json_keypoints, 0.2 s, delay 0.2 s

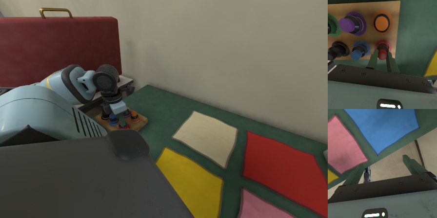R 348 -400 186, 1 0 -100, -1 -100 0, 110. L 253 459 82, -1 1 -100, 1 -100 -1, 24. Base. Head 52 40. Camera 189 67 448, 47 60 -64, 79 -62 0
{"right": {"points": [346.8, -400.5, 305.5, 348.6, -335.5, 185.6, 347.4, -465.4, 185.5]}, "left": {"points": [253.9, 458.5, 202.4, 253.3, 437.3, 82.2, 252.7, 481.3, 82.5]}, "base": [0.0, 0.0, 0.000], "head": [0.906, 0.699]}

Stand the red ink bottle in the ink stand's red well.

{"left": {"points": [253.5, 457.8, 200.2, 253.0, 423.2, 79.9, 252.1, 494.1, 80.4]}, "head": [0.905, 0.699]}
